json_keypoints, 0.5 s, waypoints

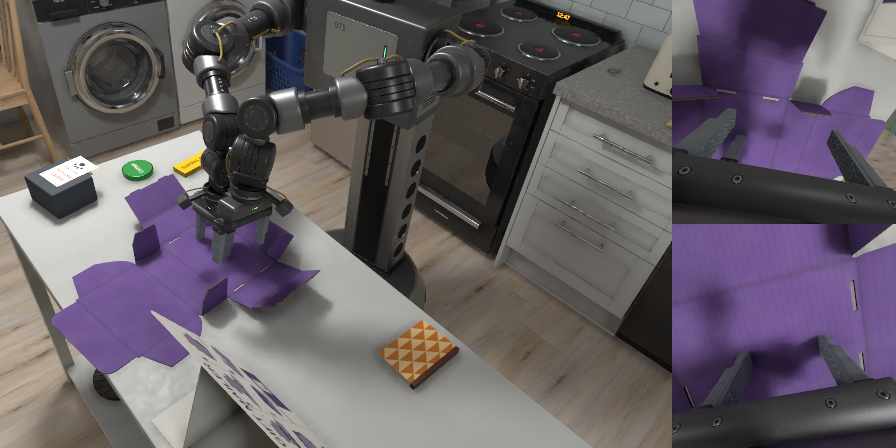R 624 -27 16, 20 -1 -98, -3 -100 0, 80. L 673 114 127, 21 -1 -98, 98 -2 21, 110. Camera 1252 735 918, -63 -42 -65, -61 79 8
{"right": {"points": [600.2, -26.8, 134.0, 625.4, 22.5, 16.4, 622.5, -77.4, 16.4]}, "left": {"points": [647.3, 115.2, 244.4, 736.2, 113.0, 140.9, 609.2, 115.3, 113.3]}}

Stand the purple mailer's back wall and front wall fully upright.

{"right": {"points": [600.9, -26.9, 123.1, 625.1, 22.6, 5.3, 622.6, -77.5, 5.3]}, "left": {"points": [693.9, 112.6, 174.2, 795.8, 110.3, 83.4, 673.5, 112.5, 39.2]}}
